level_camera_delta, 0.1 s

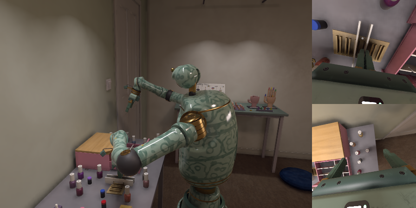R -194 393 1489, -38 92 3, 10 1 100, 110. L -177 624 970, 0 100 0, 17 0 99, 3. Base. Camera 661, 0 23 97, 100 -1 0

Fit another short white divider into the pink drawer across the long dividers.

R500500500 L500500500500500500497 B500500500
